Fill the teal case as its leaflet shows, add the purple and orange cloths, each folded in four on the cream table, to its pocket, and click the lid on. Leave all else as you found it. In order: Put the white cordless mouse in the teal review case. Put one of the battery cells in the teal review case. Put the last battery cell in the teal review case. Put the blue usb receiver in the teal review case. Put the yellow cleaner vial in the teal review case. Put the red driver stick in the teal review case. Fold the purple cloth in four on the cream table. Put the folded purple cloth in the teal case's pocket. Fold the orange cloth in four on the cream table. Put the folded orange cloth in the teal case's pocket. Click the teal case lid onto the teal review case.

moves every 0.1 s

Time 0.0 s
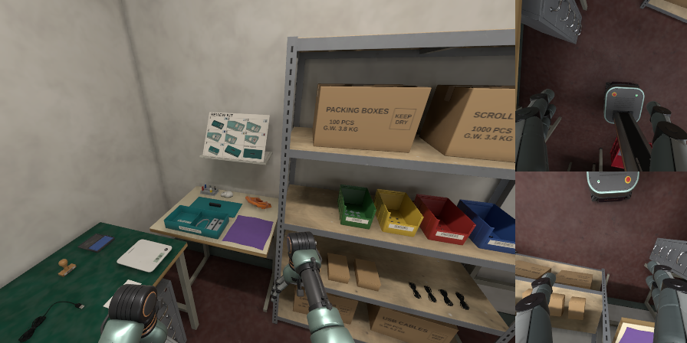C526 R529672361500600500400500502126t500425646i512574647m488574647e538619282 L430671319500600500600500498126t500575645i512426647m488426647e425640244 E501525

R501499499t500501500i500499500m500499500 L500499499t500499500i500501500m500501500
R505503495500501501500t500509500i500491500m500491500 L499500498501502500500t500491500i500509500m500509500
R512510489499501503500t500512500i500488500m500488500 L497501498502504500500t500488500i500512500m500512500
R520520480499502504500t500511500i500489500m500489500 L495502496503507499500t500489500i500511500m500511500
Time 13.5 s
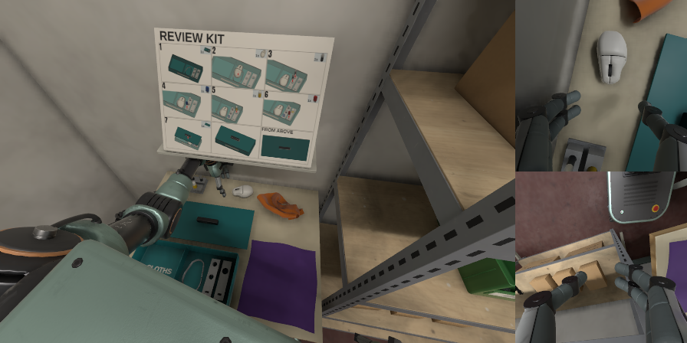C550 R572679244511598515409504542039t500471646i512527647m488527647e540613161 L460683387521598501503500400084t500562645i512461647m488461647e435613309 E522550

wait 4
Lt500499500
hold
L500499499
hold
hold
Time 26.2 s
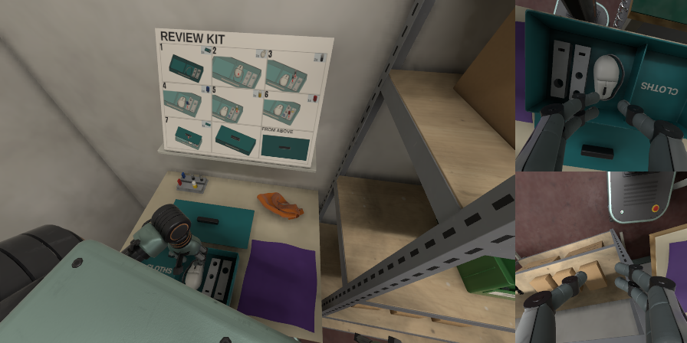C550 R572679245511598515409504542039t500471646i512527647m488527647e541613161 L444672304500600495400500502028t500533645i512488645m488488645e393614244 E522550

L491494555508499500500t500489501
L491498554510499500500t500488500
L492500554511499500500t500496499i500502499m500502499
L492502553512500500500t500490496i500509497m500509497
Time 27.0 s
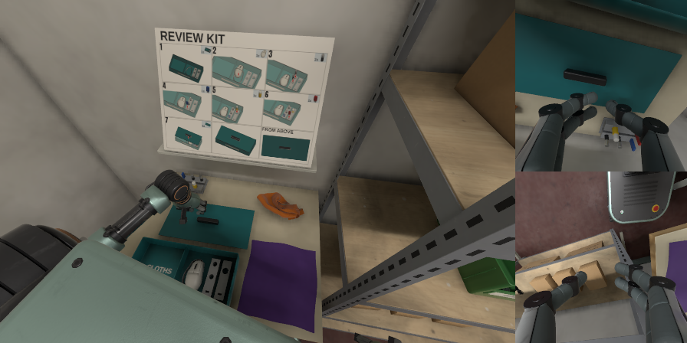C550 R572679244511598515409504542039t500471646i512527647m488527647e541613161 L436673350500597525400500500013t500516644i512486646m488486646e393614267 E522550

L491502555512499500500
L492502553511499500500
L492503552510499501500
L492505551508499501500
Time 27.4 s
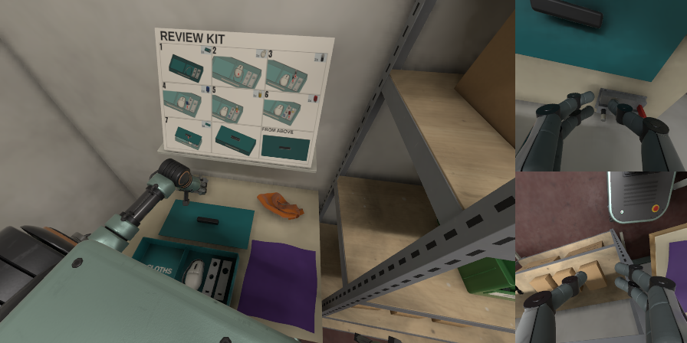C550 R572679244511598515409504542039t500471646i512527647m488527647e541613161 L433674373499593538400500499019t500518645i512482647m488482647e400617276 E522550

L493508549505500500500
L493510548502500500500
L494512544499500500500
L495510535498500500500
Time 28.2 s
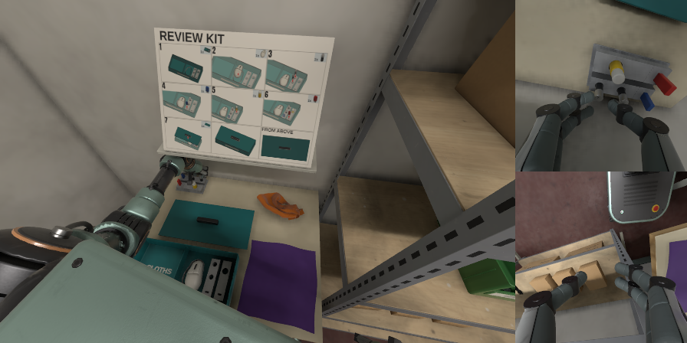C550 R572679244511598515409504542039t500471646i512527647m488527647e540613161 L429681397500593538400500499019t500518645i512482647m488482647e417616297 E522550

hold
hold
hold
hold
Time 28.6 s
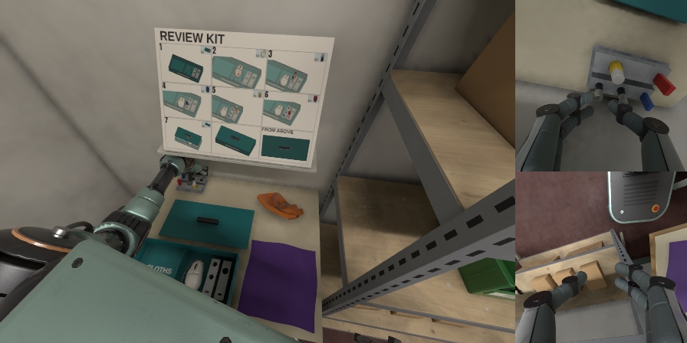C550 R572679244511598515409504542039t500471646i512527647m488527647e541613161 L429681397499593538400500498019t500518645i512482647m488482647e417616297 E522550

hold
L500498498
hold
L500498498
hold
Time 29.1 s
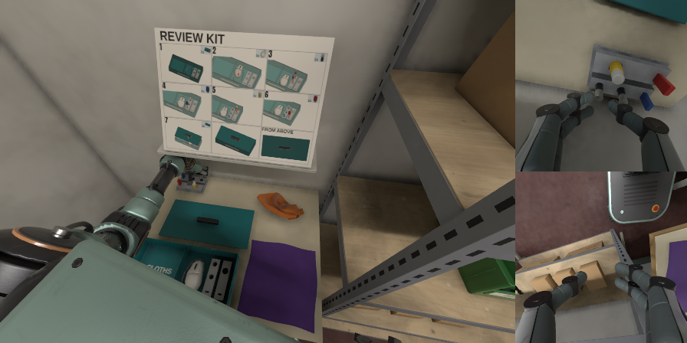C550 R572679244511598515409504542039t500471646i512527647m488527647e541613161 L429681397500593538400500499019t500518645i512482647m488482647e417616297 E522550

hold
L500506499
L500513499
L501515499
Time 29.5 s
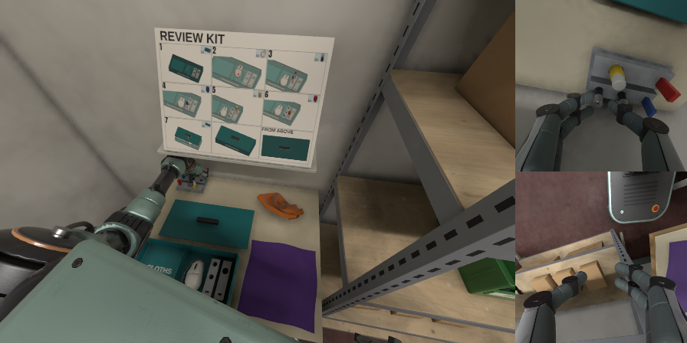C550 R572679244511598515409504542039t500471646i512527647m488527647e541613161 L429684397499593538400500498019t500518645i512482647m488482647e418617297 E522550

L501512500500500500500
L501507499
hold
hold
L500498499
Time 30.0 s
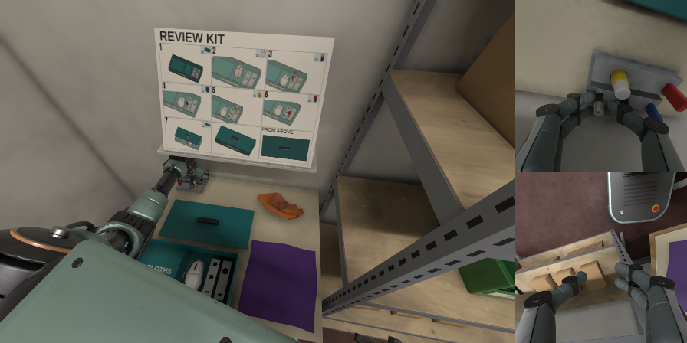C550 R572679244511598515409504542039t500471646i512527647m488527647e541613161 L429687397500593538400500498019t500518645i512482647m488482647e420617298 E522550

Lt500496500i500505500m500505500
Lt500495500
Li500506500m500506500
Lt500495500i500506500m500506500
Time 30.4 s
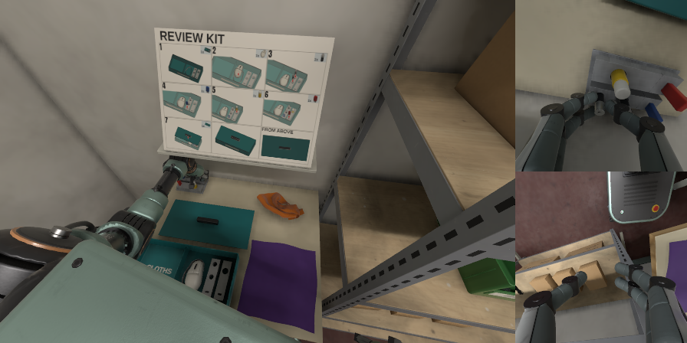C550 R572679244511598515409504542039t500471646i512527647m488527647e541613161 L429687397500593537400500498009t500514645i512488647m488487647e420617298 E522550

Lt500495500i500506500m500506500
Lt500501500i500506500m500501500
Lt500499499i500502499m500503499
Lt500495498i500503498m500505498
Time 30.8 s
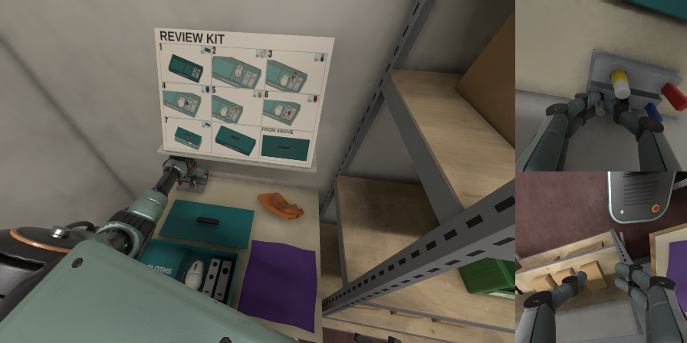C550 R572679244511598515409504542039t500471646i512527647m488527647e541613161 L429687397500593538400500498006t500514646i512491647m488489647e420617298 E522550

Li500502498
hold
hold
L500490499
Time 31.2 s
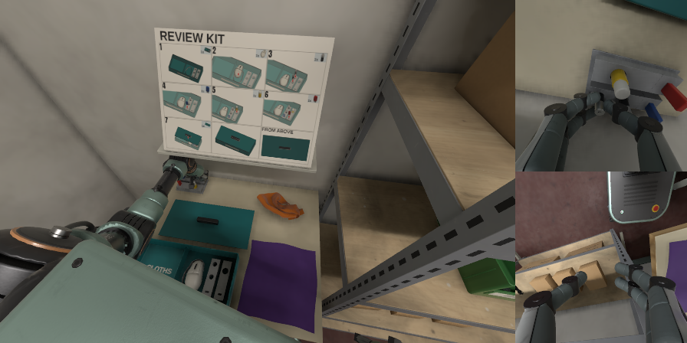C550 R572679244511598515409504542039t500471646i512527647m488527647e541613161 L429687397500593537400500498005t500512646i512491646m488489647e420617298 E522550

L500481499501500500500
L500473496505500500500
L502470490510501501500t500495498
L506472476511506502500
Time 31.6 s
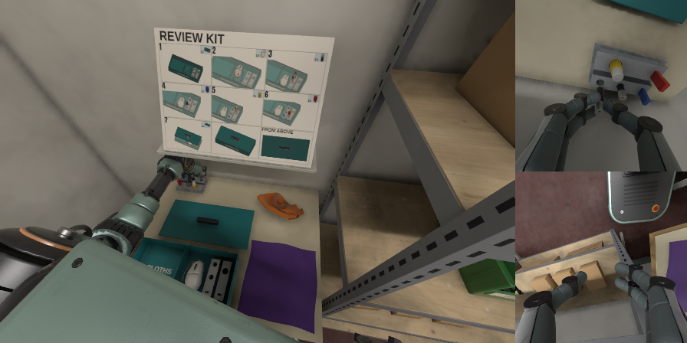C550 R572679244511598515409504542039t500471646i512527647m488527647e540613160 L429676395499589546400499500005t500512645i512491646m488489647e413617292 E522550

L511477463509513504500m500505498
L515485452503520506500t500494498i500503499
L517492448498524508500m500506498
L517495447494525509500
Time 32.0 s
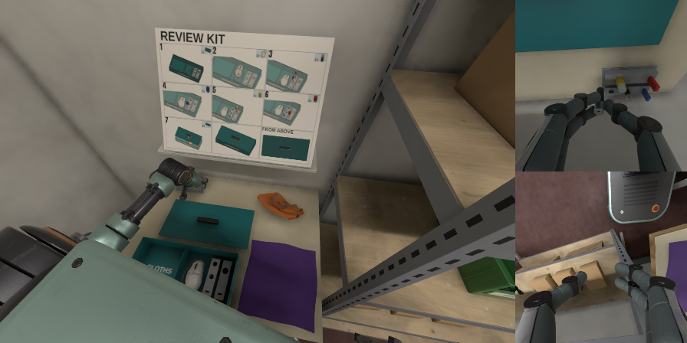C550 R572679245511598515409504542039t500471646i512527647m488527647e541613161 L436671376504588548404490528004t500511645i512491646m488489647e401617277 E522550

L517496447492525509500
L518496448491525509500
L517496448490525507500
L517496449490526505500
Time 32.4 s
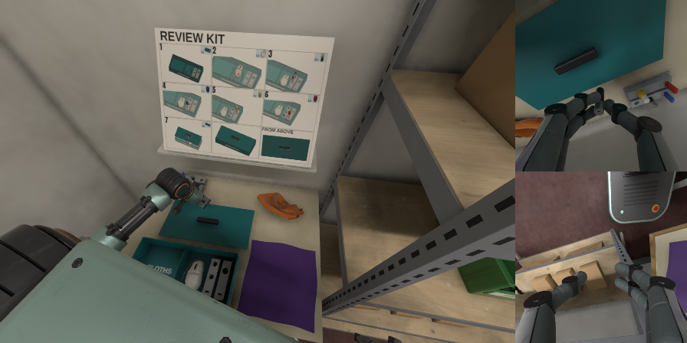C550 R572679244511598515409504542039t500471646i512527647m488527647e541613161 L442670354509594534422485560004t500511645i512491646m488489647e394615269 E522550

L517496447491527504500
L517496447492527503500
L517495446493528503500
L517496447493528502500
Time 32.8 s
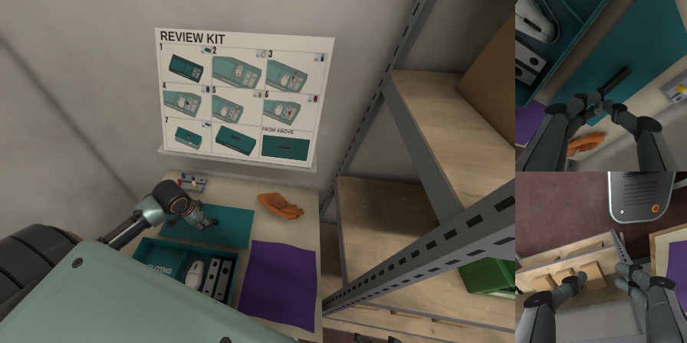C550 R572679244511598515409504542039t500471646i512527647m488527647e541613161 L449668332514597520452489587004t500511645i512491646m488489647e390612261 E522550

L517496447493527502500
L517496447493527502500
L517498450493526502500
L515510457494522502500
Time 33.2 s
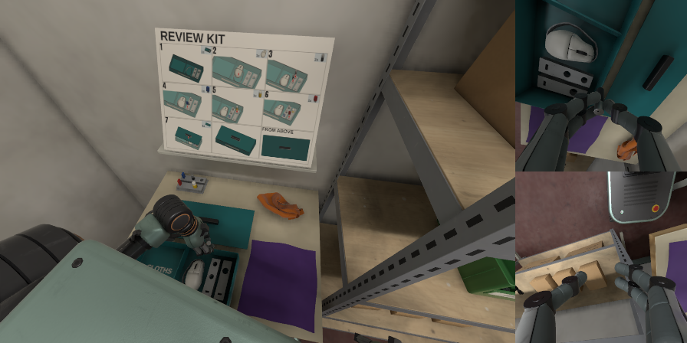C550 R572679245511598515409504542039t500471646i512527647m488527647e541613161 L456668310516599505488497599004t500511645i512491646m488489647e394615249 E522550

L511521467496517502500
L507527481498510501500
L502525493
L500516500
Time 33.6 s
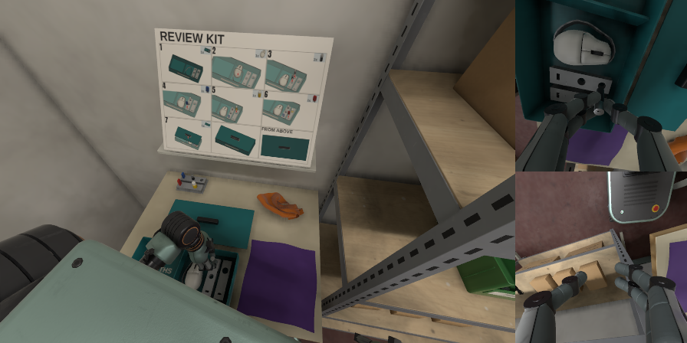C550 R572679245511598515409504542039t500471646i512527647m488527647e540613162 L458678303515599500500500600004t500511645i512492646m488489647e406621237 E522550

hold
L500500501
hold
Li500502500m500507497
hold
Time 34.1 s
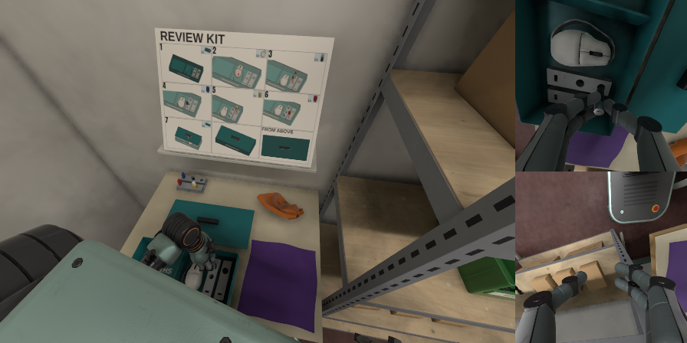C550 R572679245511598515409504542039t500471646i512527647m488527647e541613161 L458678303515599500500500600004t500511645i512491646m488489647e407621236 E522550

hold
hold
L500500501
hold
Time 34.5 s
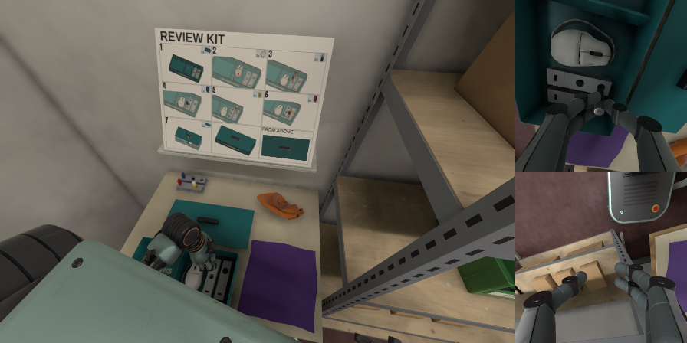C550 R572679245511598515409504542039t500471646i512527647m488527647e541613161 L458678303515599500499500600004t500511646i512492647m488490647e407621236 E522550

L500500501
hold
hold
hold
L500501500500500502500
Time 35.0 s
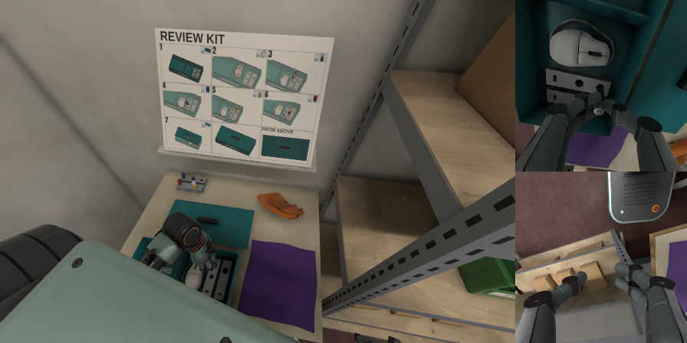C550 R572679245511598515409504542039t500471646i512527647m488527647e541613161 L458679304515599500499500600004t500511646i512492647m488490647e407621236 E522550

L500503501500500503500
L501505501499500504500
L501505500
L501504499500500502500
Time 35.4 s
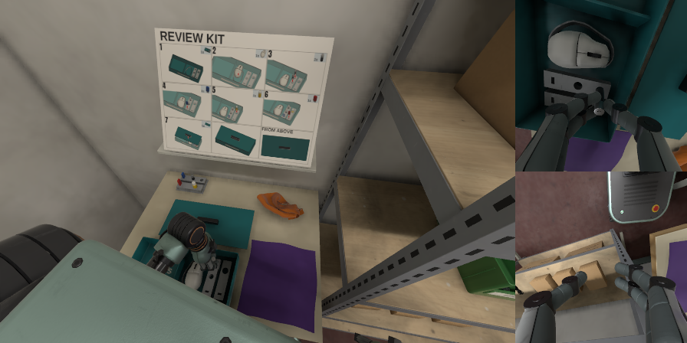C550 R572679245511598515409504542039t500471646i512527647m488527647e540613161 L458681304511599500500501600004t500511646i512492647m488490647e412623235 E522550

L500503500
L500503500
L500502500
L501502500
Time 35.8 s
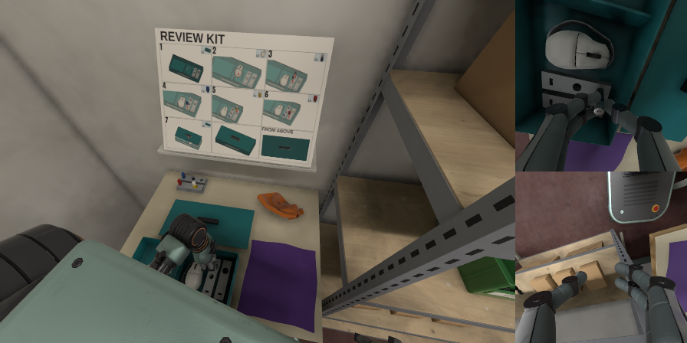C550 R572679245511598515409504542039t500471646i512527647m488527647e541613161 L458682304510600500500500600004t500511646i512492647m488490647e414624235 E522550

L502501500
L502501500500500498500
L501500500500500496500
L498501500500500494500
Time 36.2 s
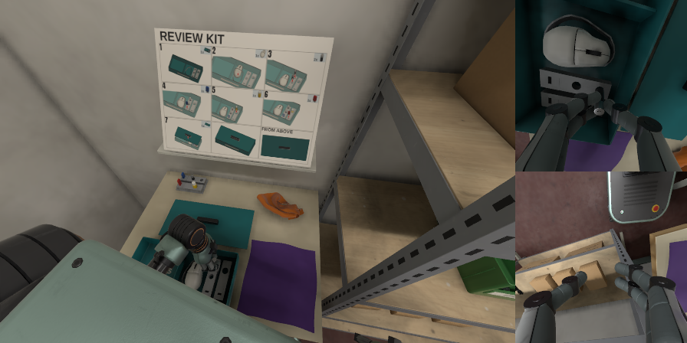C550 R572679245511598515409504542039t500471646i512527647m488527647e540613161 L459683304513599500500500600004t500511646i512492647m488490647e413623235 E522550

L496502500500500492500
L494503499500500491500
L495503499500500492500
L497502500500500495500
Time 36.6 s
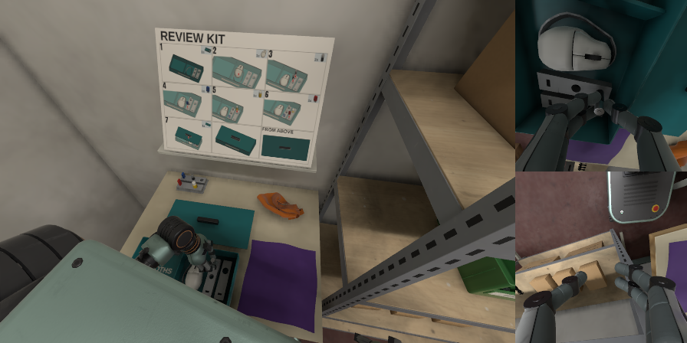C550 R573679245511598515409504542039t500471646i512527647m488527647e541613161 L457684304524597500500500600004t500511646i512492647m488490647e401617238 E522550

L500500500
hold
hold
hold
hold
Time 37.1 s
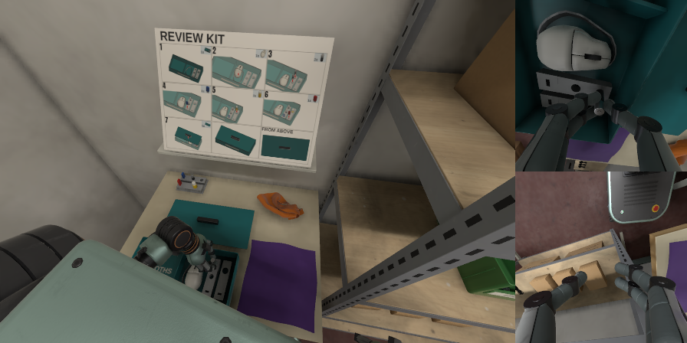C550 R572679245511598515409504542039t500471646i512527647m488527647e541613161 L457684304525597500500500600004t500511646i512492647m488490647e399617239 E522550

L500503500
L500506500
L500505500
hold
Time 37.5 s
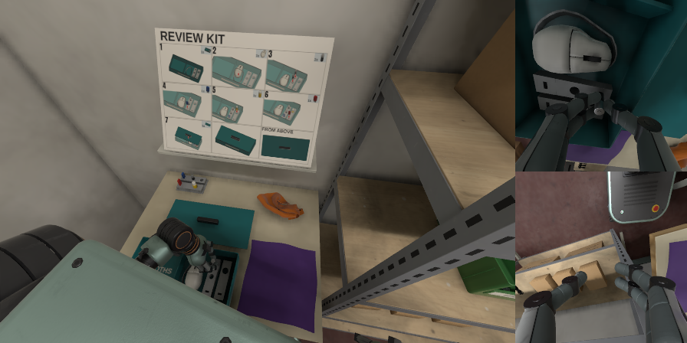C550 R572679245511598515409504542039t500471646i512527647m488527647e541613161 L457686304525597500500500600004t500511646i512492647m488490647e400617238 E522550

hold
hold
Lt500497499i500501500m500503499
Lt500501500i500501500m500501500
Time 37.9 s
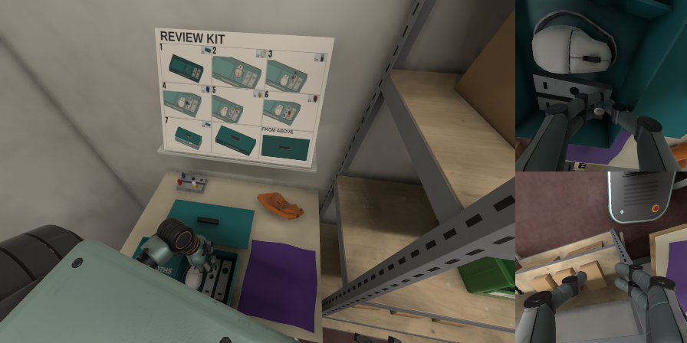C550 R572679245511598515409504542039t500471646i512527647m488527647e541613161 L457686304525597500500500600004t500512646i512492647m488489647e400617238 E522550

Lt500502500i500498500m500499500
Lt500503500i500497500m500497500
Lt500504500i500495500m500496500
Lt500506500i500492500m500494500
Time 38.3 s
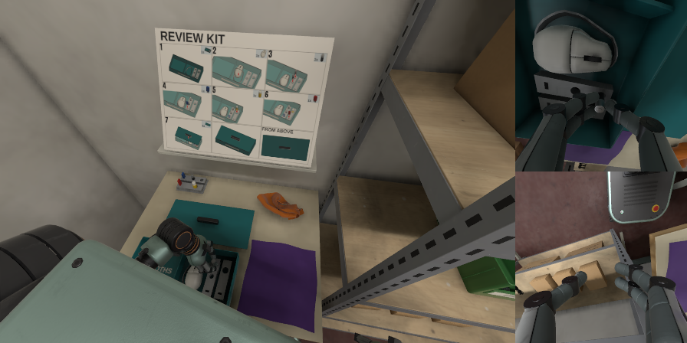C550 R572679245511598515409504542039t500471646i512527647m488527647e541613161 L457686304525597500500500600010t500515646i512488647m488486647e400617238 E522550

Lt500506500i500494500m500496500
Lt500505500m500498499
Lt500504500
hold
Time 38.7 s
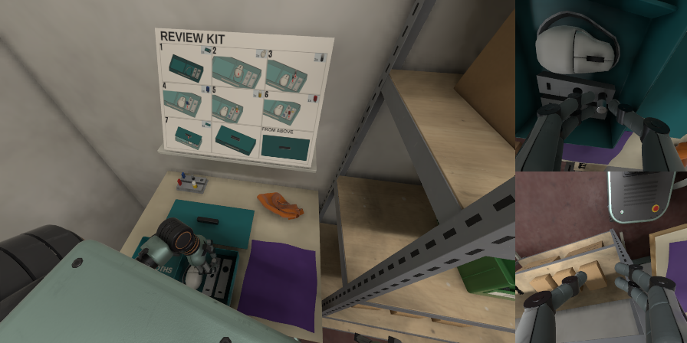C550 R572679245511598515409504542039t500471646i512527647m488527647e541613161 L457686304525597500500500600019t500519645i512483647m488483647e400617238 E522550

hold
hold
L501498500
L500494498
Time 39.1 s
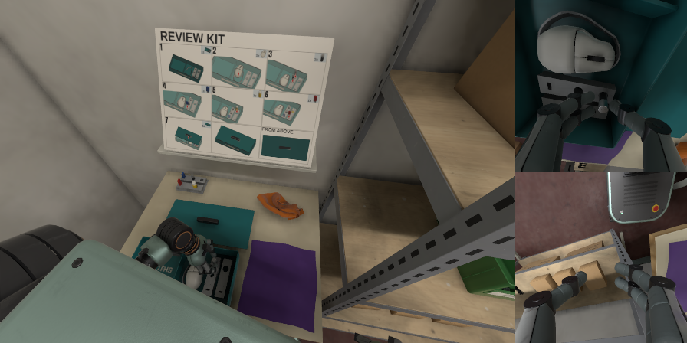C550 R572679245511598515409504542039t500471646i512527647m488527647e541613161 L457685304525597500500500600020t500520645i512483647m488483646e400617238 E522550

L500485499t500499500
L499472503500499500500t500497500
L495468515500495500500
L488473531500489500500
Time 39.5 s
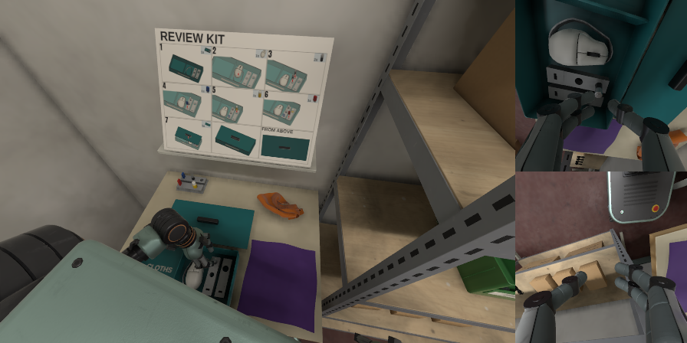C550 R572679245511598515409504542039t500471646i512527647m488527647e540613162 L455675308525597501495500600018t500518645i512483647m488483646e392613244 E522550

L482482544501484500500
L480490549502480499500
L480496549503476498500
L480499549503474497500
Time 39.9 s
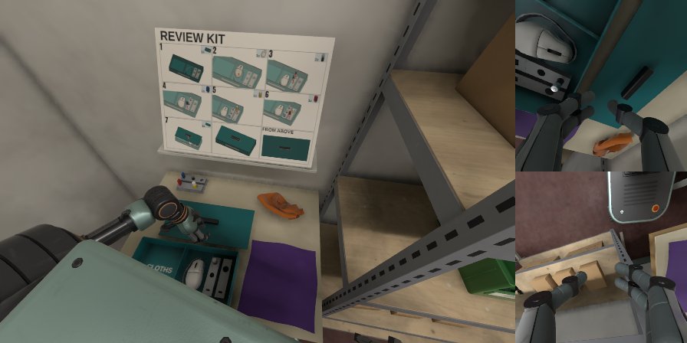C550 R573679244511598515409504542039t500471646i512527647m488527647e541613161 L447671328525596512465498594017t500518645i512483647m488483646e381603261 E522550

L480501549504473497500
L481502548504472497500
L480502549504472497500
L480503549504472496500
